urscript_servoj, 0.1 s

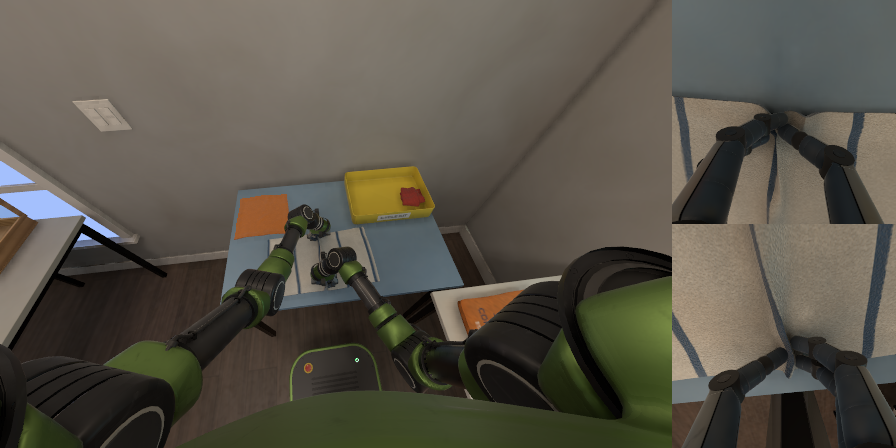R joints -24 -2 91 36 -73 110, 417 -6 798, 0 -2 -100, -3 -100 2, 4, tips 0 -4 142, 12 15 146, -12 18 145. L joints -18 31 45 38 -61 88, 641 -9 799, 18 4 -98, -1 -100 -5, 0, tips 0 2 143, 12 -4 146, -12 -23 145. Torso joints 704. Base. Head -8 56. Camera 104 -10 1698, 55 -8 -83, -14 -99 0
servoj([-0.4176, -0.0383, 1.5835, 0.6358, -1.2743, 1.9120]) # right
rq_move(248) # right
set_thumb([0.000, -0.004, 0.142]) # right
set_index([0.012, 0.015, 0.146]) # right
set_middle([-0.012, 0.018, 0.145]) # right
servoj([-0.3130, 0.5408, 0.7809, 0.6681, -1.0568, 1.5409]) # left
rq_move(255) # left
set_thumb([0.000, 0.002, 0.143]) # left
set_index([0.012, -0.004, 0.146]) # left
set_middle([-0.012, -0.023, 0.145]) # left
set_torso([0.704])
set_base([0.000, 0.000, 0.0000])
set_head([-0.1379, 0.9782])

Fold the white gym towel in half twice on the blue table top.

servoj([-0.4171, -0.0387, 1.5811, 0.6376, -1.2735, 1.9097]) # right
rq_move(255) # right
set_thumb([0.000, 0.000, 0.140]) # right
set_index([0.012, 0.007, 0.143]) # right
set_middle([-0.012, 0.013, 0.143]) # right
servoj([-0.3086, 0.5287, 0.8203, 0.6623, -1.0807, 1.5556]) # left
rq_move(191) # left
set_thumb([0.000, 0.028, 0.146]) # left
set_index([0.012, -0.022, 0.147]) # left
set_middle([-0.012, -0.028, 0.147]) # left
set_base([0.000, 0.000, 0.0001])
